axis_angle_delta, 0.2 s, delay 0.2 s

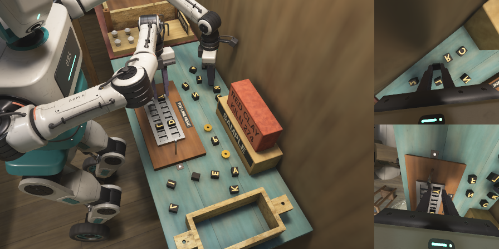R 387 95 61, 9 -26 -96, 95 32 0, 33. L 590 201 28, 12 -2 -99, -20 -98 0, 25. Base. Camera 437 -598 845, 4 57 -82, 100 -4 3

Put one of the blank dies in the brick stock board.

right position: 4.1 -6.5 2.4; rotation: 0.37 0.09 -0.93 9.3
left position: -0.2 -0.2 1.1; rotation: -0.04 0.00 -1.00 0.3; gripper: 0.0
base: 0.0 0.0 0.0
